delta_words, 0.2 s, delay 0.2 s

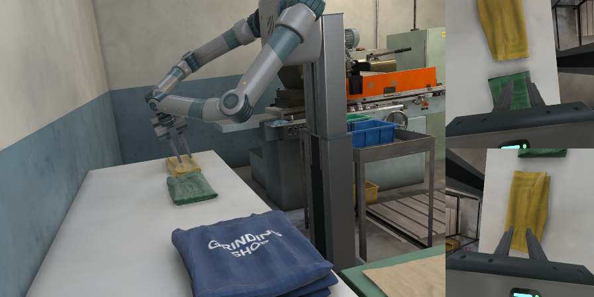R -272 362 1702, 29 95 -5, -93 27 -24, 35. L -204 364 1445, 24 95 19, 94 -27 21, 34. Base. Camera 1287, -3 23 97, 99 11 0

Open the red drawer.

R left 8 down 6 away 4 tipaway 0 L left 8 down 4 away 4 tipaway 0 B493508499
